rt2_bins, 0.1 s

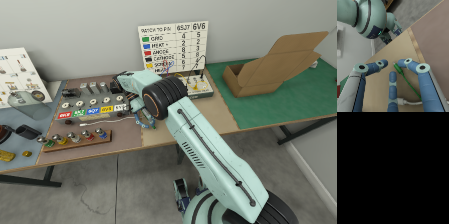R 376 233 41, -68 -39 -62, 54 31 -79, 27, tips 0 -21 146, 19 11 146, -18 11 146. Base. Head -10 56. Camera 46 198 621, 55 -10 -83, -17 -98 0

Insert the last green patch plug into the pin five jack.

0 129 126 126 128 128 126 211 128 129 128 127 127 128 129 127 128 128 128 128 128 128
